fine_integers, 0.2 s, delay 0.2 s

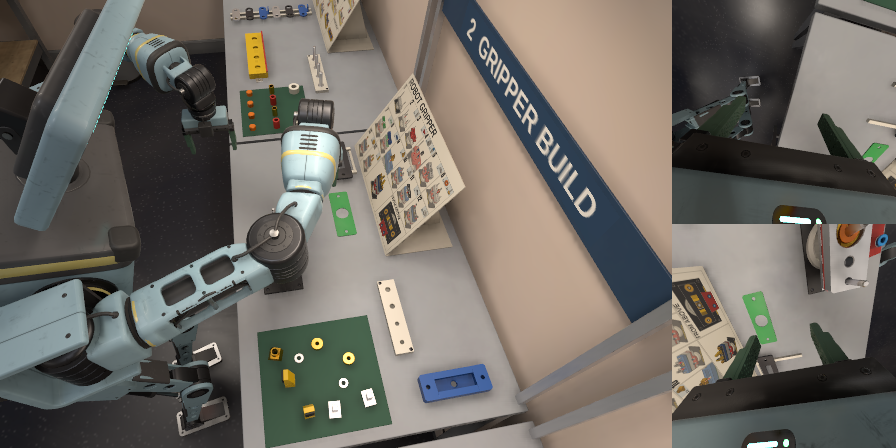R 557 27 183, 1 0 -100, -97 24 -1, 70. L 358 304 129, 0 0 -100, 97 -25 0, 102. Base. Camera 300 -596 971, 26 51 -82, 91 -41 3
55658,2745,18333,-19310,24753,-89,7008,35804,30363,12884,24795,19235,32,10173,0,0,0

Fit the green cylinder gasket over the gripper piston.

55637,2728,18315,-19311,24751,-92,7008,35795,30396,12890,24792,19239,28,10173,2733,323,3
